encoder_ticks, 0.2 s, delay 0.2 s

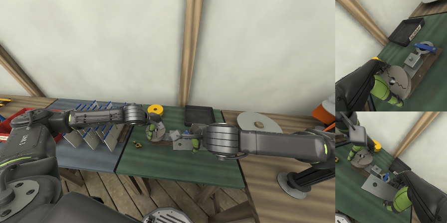R joints 85 23 -87 129 -130 90 -91, 378 15 954, -2 4 -100, 96 27 0, 45, tips 15 16 124, 21 76 125, 4 77 125, -12 78 122, -28 80 109. L joints 64 63 -76 127 43 -69 61, 444 214 882, -1 0 -100, -99 13 1, 96, tips 16 9 124, 21 -103 125, 4 -102 125, -13 -98 122, -28 -105 101. Torso joints 399. Base. Camera 103 29 1373, 69 24 -68, 33 -94 0
3017,2312,1055,3511,569,3075,1015,45,15,16,124,21,76,125,4,77,125,-12,78,122,-28,80,109,2776,2760,1178,3487,2539,1258,2743,96,16,9,124,21,-103,125,4,-102,125,-13,-98,122,-28,-105,101,399,0,0,2048

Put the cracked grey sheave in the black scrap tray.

3017,2313,1055,3510,569,3073,1013,30,16,41,119,20,63,122,4,69,123,-12,75,122,-27,79,109,2861,2746,1204,3490,2633,1196,2721,82,16,-34,126,20,-79,129,4,-87,125,-13,-94,123,-28,-105,102,400,0,0,2048
